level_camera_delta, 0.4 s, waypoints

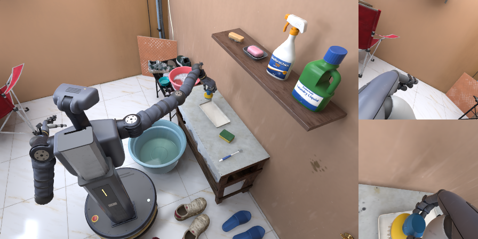R 222 1080 1228, 0 100 0, 98 0 -21, 37, tips 15 21 124, 24 72 125, 6 72 125, -10 43 56, -22 42 51. L -812 1079 925, 55 40 73, 78 7 -62, 96, tips 15 12 123, 21 -106 124, 4 -106 125, -13 -107 122, -28 -104 102. Base. Camera 1847, 0 76 65, 100 1 0

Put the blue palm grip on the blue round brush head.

R497499502500500500485t501519496i499489498m500491498r500500500l501499501 L499500499500500500500 B500500583
